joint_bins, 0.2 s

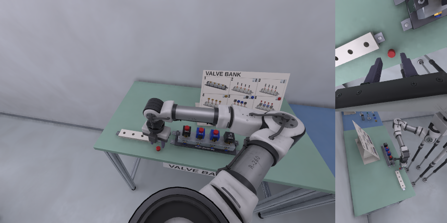R joints 46 92 -95 134 -92 85 -82, 564 123 54, 0 0 -100, -17 -98 0, 44. Torso joints 670. Base. Camera 249 15 613, 68 13 -72, 19 -98 0

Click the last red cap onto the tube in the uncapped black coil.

127 123 114 127 114 122 129 101 128 128 128 128
